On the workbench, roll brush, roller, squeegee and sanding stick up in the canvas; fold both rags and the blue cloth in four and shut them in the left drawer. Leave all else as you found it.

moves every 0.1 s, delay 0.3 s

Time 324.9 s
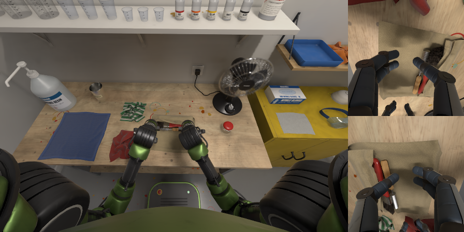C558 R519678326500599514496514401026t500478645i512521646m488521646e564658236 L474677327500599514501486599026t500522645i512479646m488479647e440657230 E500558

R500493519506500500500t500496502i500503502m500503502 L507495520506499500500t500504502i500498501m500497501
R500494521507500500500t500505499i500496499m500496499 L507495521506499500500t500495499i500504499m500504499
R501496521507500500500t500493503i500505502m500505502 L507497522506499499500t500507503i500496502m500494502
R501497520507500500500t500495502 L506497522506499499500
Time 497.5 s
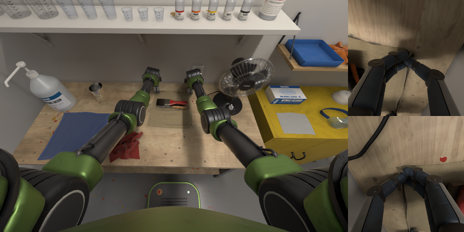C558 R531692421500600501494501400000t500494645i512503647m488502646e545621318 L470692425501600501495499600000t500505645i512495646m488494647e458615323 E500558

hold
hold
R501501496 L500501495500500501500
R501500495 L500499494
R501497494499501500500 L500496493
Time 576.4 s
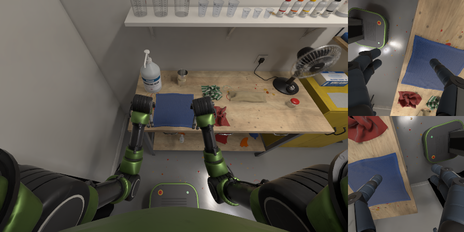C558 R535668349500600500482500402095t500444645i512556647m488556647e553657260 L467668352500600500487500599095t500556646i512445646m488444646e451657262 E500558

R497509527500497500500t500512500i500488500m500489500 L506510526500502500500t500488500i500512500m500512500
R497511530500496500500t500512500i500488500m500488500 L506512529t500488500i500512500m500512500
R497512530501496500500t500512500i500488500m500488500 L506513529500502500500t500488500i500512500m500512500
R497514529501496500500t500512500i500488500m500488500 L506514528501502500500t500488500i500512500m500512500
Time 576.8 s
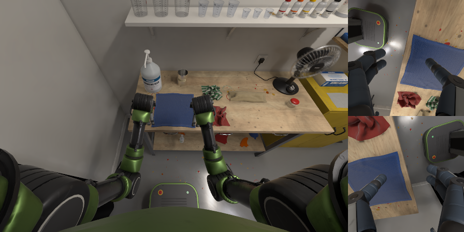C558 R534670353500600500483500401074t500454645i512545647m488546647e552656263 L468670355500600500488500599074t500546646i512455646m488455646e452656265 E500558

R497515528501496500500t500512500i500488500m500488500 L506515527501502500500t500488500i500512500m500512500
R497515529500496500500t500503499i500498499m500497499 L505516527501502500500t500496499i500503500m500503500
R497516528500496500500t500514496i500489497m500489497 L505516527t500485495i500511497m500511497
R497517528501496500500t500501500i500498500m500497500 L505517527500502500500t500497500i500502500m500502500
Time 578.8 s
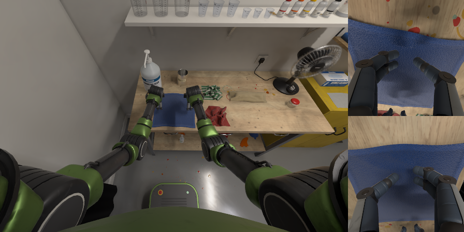C558 R530705399500600499500499400027t500477646i512521646m488522646e547642296 L475705400500600500496500600027t500523645i512478646m488478646e458641297 E500558

R500503499 L500503499
hold
hold
hold
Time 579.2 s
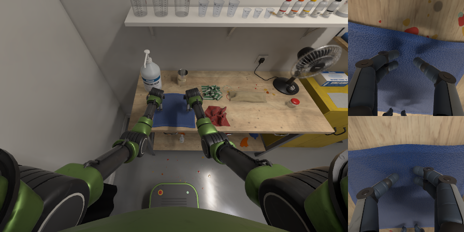C558 R530711400500600500500500400027t500477646i512521646m488522646e547640298 L475711401500600500496500600027t500523645i512478646m488478646e459639299 E500558

R500502499 L500502499
R500505499 L500505499
R500507499 L500507499
R500507499 L500507499
R500506498 L500506499
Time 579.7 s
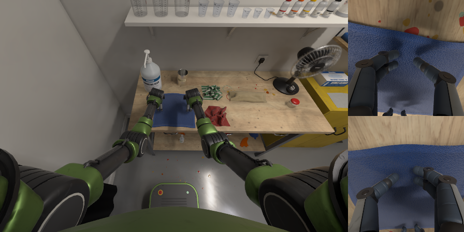C558 R530711400500600500500500400027t500477646i512521646m488522646e547640299 L475711401500600500496500600027t500523645i512478646m488478646e459639299 E500558

R500504499 L500504499
R500503498
L500502498
R501502499t500499500 Lm500500501
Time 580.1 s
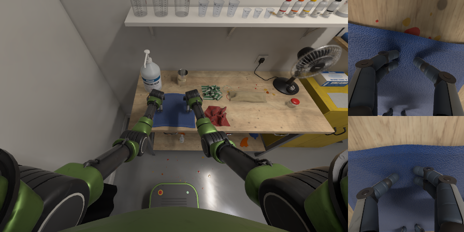C558 R530714400500600500500500400027t500477646i512521646m488522646e547640299 L475714401500600500496500600028t500523645i512478646m488478646e459639300 E500558

Ri500501501m500501501 Li500499501
R500502499
hold
Lt500501501
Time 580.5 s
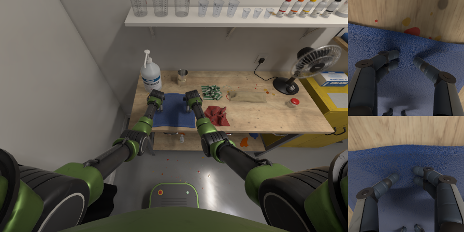C558 R530715401500600500500500400027t500477645i512521646m488522646e547639300 L475715402500600501496499600027t500523645i512479646m488478646e459638301 E500558

hold
Rt500498500
Rt500503500i500496500m500496500 Lt500496500i500504500m500504500
Rt500504500i500495500m500495500 Lt500494500i500505500m500505500
Ri500495500m500495500 Li500505500m500505500
Rt500504500i500495500m500495500 L499503498t500494500i500505500m500505500
Rt500504500i500495500m500495500 Lt500494500i500505500m500505500
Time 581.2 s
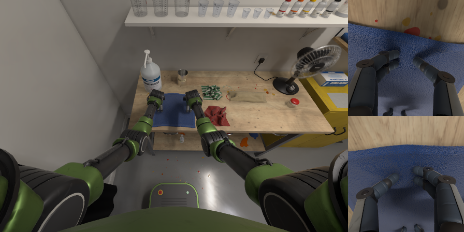C558 R530715401500600500500500400025t500478645i512520647m488521647e546639301 L475714402500600501496499600025t500521646i512480647m488479647e459638302 E500558

Rt500504500i500495500m500495500 L499503498t500494500i500505500m500505500
Rt500504500i500495500m500495500 Lt500494500i500505500m500505500
Rt500504500i500495500m500495500 Lt500494500i500505500m500505500
R501502498t500504500i500495500m500495500 L499503498499500500500t500494499i500505500m500505500
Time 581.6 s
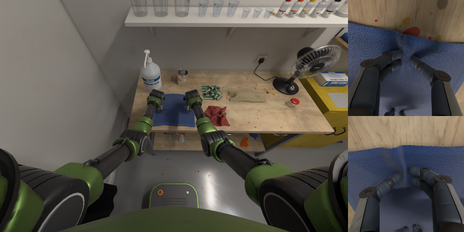C558 R530715401500600500500500400014t500483645i512515646m488515646e546639301 L475714402500600501496499600012t500515646i512485647m488485647e459638301 E500558

Rt500504500i500495500m500495500 Lt500494499i500505500m500505500
Rt500504500i500495500m500495500 Lt500494500i500505500m500505500
Rt500505500i500495500m500495500 Lt500499500i500506500m500506500
Rt500505500i500495500m500494500 Li500507499m500507499
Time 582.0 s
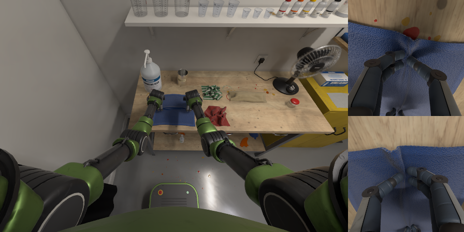C558 R530715401500600500500500400005t500487645i512510646m488510647e546639300 L475714402500600501496499600002t500509646i512490647m488490647e459638302 E500558

Rt500501500i500494500m500494500 Li500503499m500508499
Ri500493499m500493499 Lt500491496i500507497m500507497
Rt500510496i500493497m500493497 Lt500479489i500516492m500515492
Rt500523488i500484491m500484491 Lt500469480i500524487m500523486
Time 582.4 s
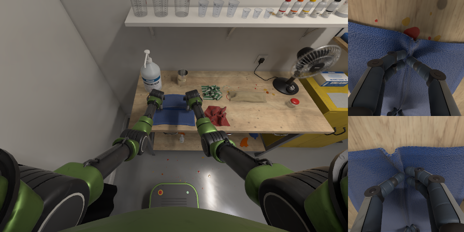C558 R530714401500600500500500400001t500488647i512507648m488507648e546639301 L475714402500600500496500600000t500510647i512493648m488493648e459638302 E500558

Rt500533480i500476485m500476485 Lt500467478i500526485m500526485
Rt500534478i500475485m500475485 Lm500525485
hold
hold
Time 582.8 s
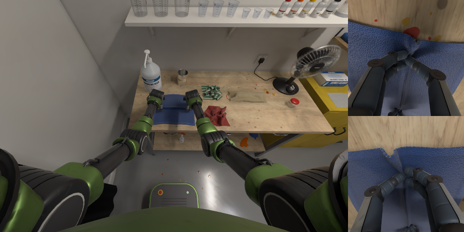C558 R530714401500600500500500400000t500489646i512504647m488503646e546639301 L475714402500600500496500600000t500507645i512494647m488495647e459638302 E500558

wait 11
R501501498 L499501498
R501499498 L499499498
R501495498 L499495498
R501491498 L499492497
R500487498 L499487497
R500483498 L499483498
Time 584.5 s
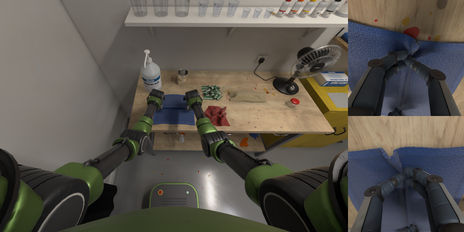C558 R530714401500600500500500400000t500490645i512503646m488503646e547639300 L475714402500600500496500600000t500507645i512494646m488495647e459638301 E500558

R501480498 L499480498
R501479499 L499479499
R501485499 L499485499
hold
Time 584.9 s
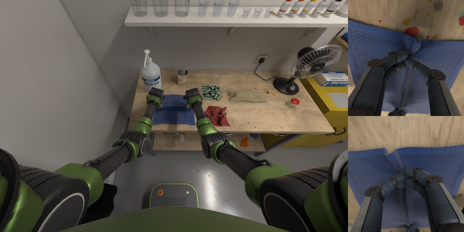C558 R530710400500600500500500400000t500490645i512503646m488503646e547640298 L475710401500600500496500600000t500506645i512494646m488495646e459639299 E500558

hold
hold
hold
R500493499 L500494498
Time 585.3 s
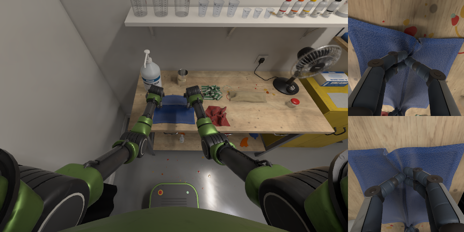C558 R530705400500600500500500400000t500490645i512503646m488503646e547641298 L475705401500600500496500600000t500506645i512494646m488495646e458640299 E500558

R501487499 L500488498
R501480498 L499480497
R501476497 L499476497
R500473496 L499473496
R500472495 L499472496
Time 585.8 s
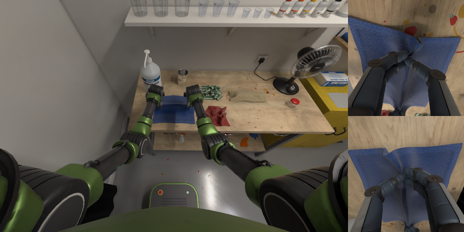C558 R530704400500600500500500400000t500490645i512503646m488503646e547641297 L475704401500600500496500600000t500506645i512494646m488495646e458640298 E500558

R500472494 L499471495
R501472494 L500471494
R501472493 L500472493
R501472492 L500472492
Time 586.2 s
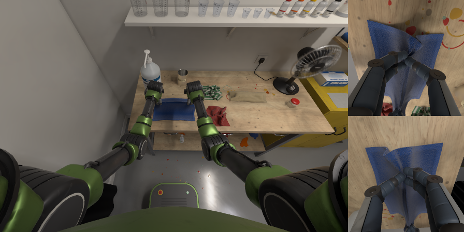C558 R530694399500600500500500400000t500490645i512503646m488503646e547642296 L475694400500600500496500600000t500506645i512494646m488495646e458641297 E500558

R500472490 L499473490
R500473489 L499474488
R500475486 L499475485
R501477483 L500477483
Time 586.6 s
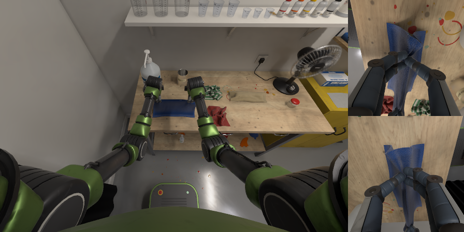C558 R530684397500600500500500400000t500490645i512503646m488503646e547642295 L475684398500600500496500600000t500506645i512494646m488495646e458642296 E500558

R501480479 L500479480
R501482477 L499482477
R500486475 L499485475
R500489473 L499489473
